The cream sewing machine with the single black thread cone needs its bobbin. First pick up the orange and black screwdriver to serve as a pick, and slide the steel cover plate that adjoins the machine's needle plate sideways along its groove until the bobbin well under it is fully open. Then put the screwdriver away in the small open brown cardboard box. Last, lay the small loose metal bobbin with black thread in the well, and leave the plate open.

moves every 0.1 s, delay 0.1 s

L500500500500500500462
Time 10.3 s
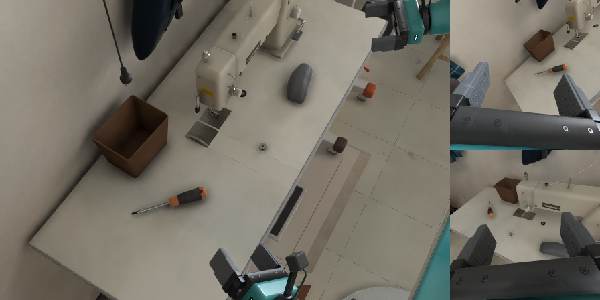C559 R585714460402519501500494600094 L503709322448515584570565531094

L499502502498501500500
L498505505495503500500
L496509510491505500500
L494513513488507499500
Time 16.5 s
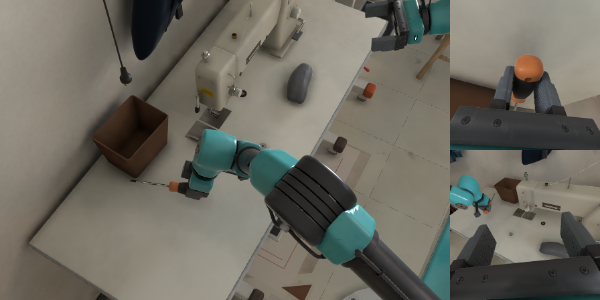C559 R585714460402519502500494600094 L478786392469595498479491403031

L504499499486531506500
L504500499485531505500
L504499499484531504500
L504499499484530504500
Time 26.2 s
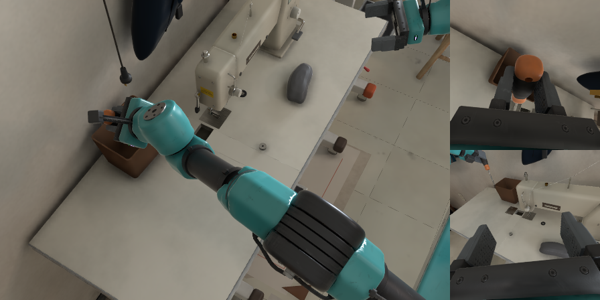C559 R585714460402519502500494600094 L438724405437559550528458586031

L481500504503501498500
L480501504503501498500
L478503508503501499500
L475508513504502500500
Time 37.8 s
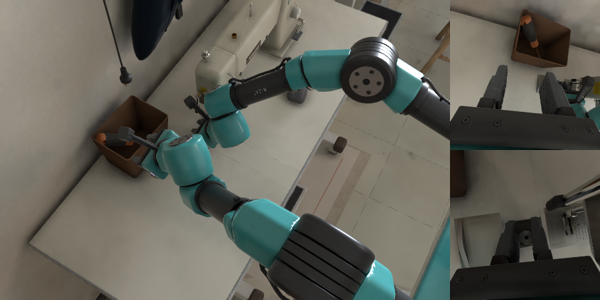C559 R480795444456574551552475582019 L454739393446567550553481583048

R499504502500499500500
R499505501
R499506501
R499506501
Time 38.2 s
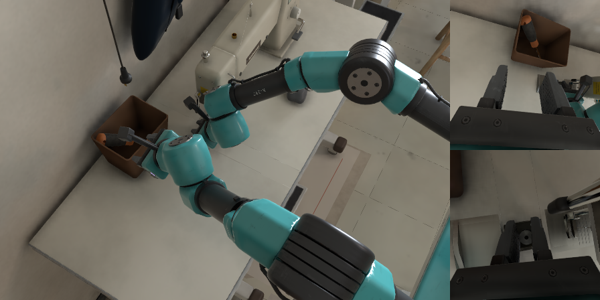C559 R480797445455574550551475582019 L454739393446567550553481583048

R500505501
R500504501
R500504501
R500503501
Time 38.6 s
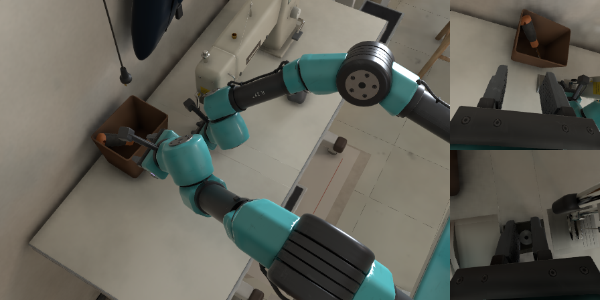C559 R479799445455574550551475582019 L454739393446567550553481583048

R500502500
R500503500
hold
R500500500
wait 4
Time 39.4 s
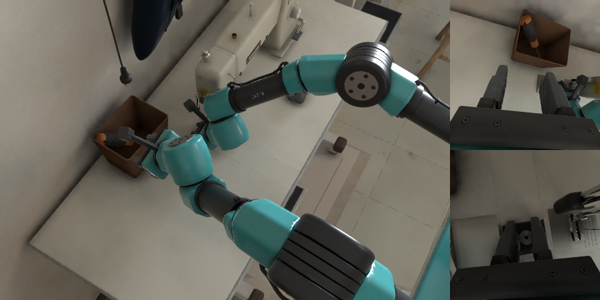C559 R479800446455574550551475582019 L454739393446567550553481583048

hold
R500500500500500500510
R500500500500500500506
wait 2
R500499499 L500500500
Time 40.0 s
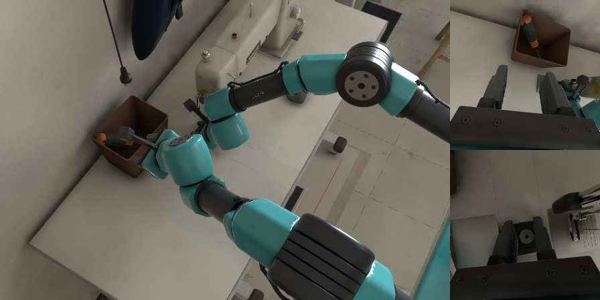C559 R479800446455574550551475582025 L454739393446567550553481583048

R501494498
R502488497
R503484496
R507484492
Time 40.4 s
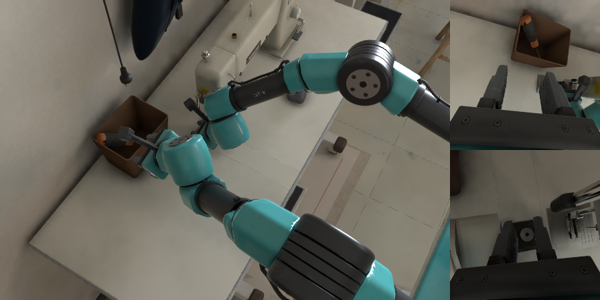C559 R480797445455574551551475582025 L454739393446567550553481583048

R514483487
R520484483
R523485482
R520488484
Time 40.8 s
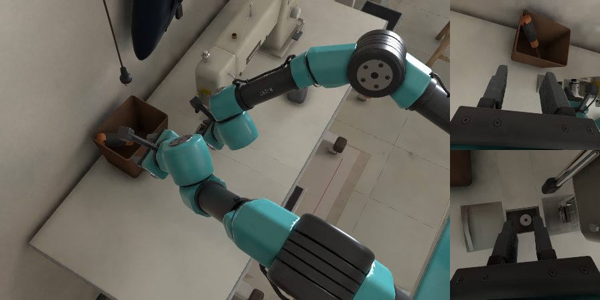C559 R485790440455574550551475582025 L454739393446567550553481583048

R511494491
R504499498
hold
hold
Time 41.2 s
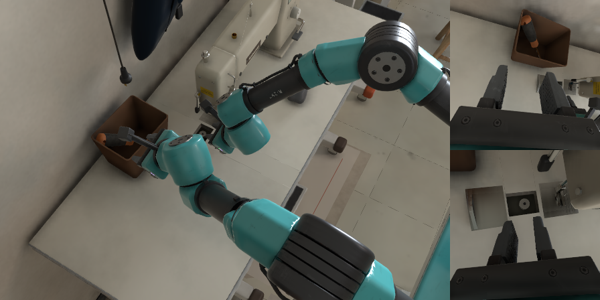C559 R491787435455574550551475582025 L454739393446567550553481583048

R505495497500500500540
R512490494500500500540
R519484491500500500540
R525481488500501500540
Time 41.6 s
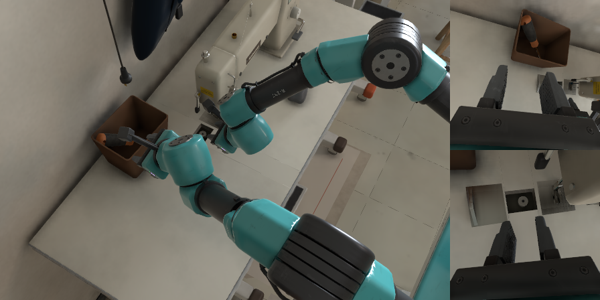C559 R493785434455574550551475582035 L454739393446567550553481583048

R530475485500500500540
R534472484500500499540
R532474485500500499532
R527479487
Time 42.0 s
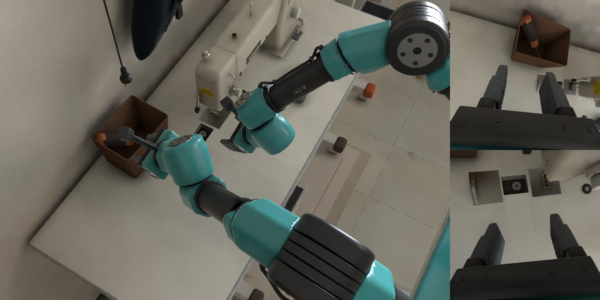C559 R506775428455574551551475582071 L454739393446567550553481583048

R520484491
R514489493
R507495496
hold
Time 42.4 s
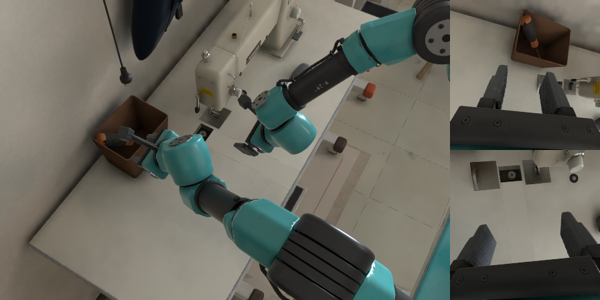C559 R515768423455574550551475582094 L454739393446567550553481583048

hold
hold
hold
hold
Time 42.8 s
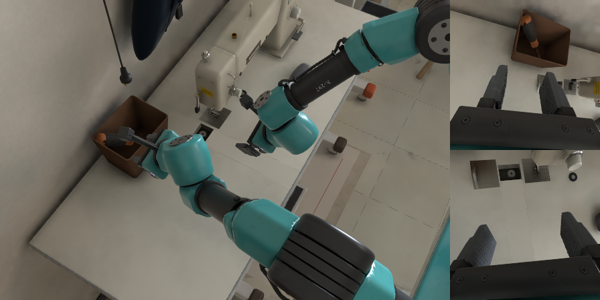C559 R515767423456574550551475582094 L454739393446567550553481583048

hold
hold
hold
hold
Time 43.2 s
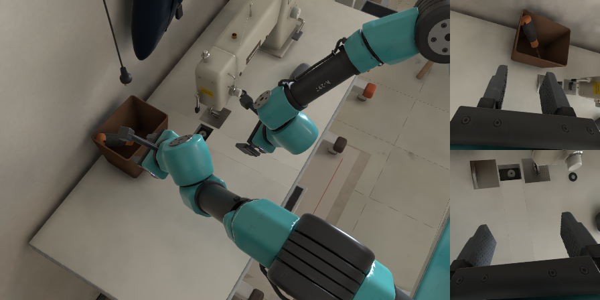C559 R515767423456574550551475582094 L454739393446567550553481583048

done
